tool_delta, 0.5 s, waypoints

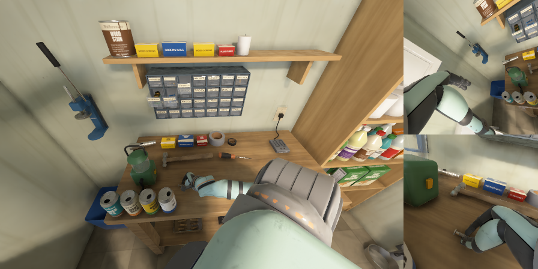R -94 651 373, -54 84 -5, -9 0 100, 0, tips 13 32 104, 13 50 105, 6 37 59. L -213 45 109, 0 100 0, 76 0 -65, 81, tips 13 10 103, 18 -89 104, 3 -89 105. Camera 671, 0 65 76, 100 0 0

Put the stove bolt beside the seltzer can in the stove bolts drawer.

R548519412489494498500t500504500i501496499m500500498 L500500500500500500500
